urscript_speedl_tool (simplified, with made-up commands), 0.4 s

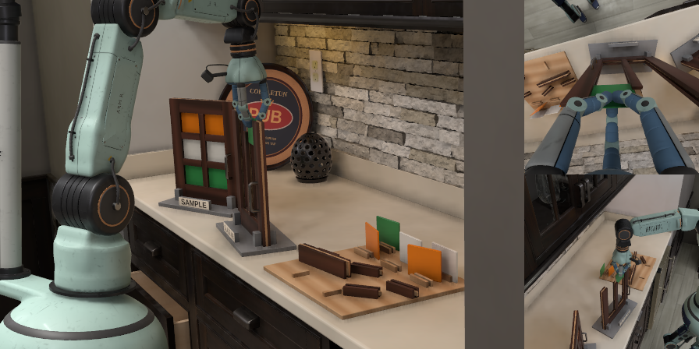R -44 318 2004, 4 100 1, 30 -2 95, 2, tips 0 -7 147, 7 4 147, -10 6 147. Base. Camera 615, -1 22 98, 100 5 0

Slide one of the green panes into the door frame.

speedl(in_tool([0.010, -0.009, 0.110, -0.33, -0.52, 0.01]), a=5)
rq_move(255)
set_thumb([0.000, 0.000, 0.000])
set_index([0.000, 0.000, 0.000])
set_middle([0.000, 0.000, 0.000])
set_base([0.000, 0.000, 0.000])
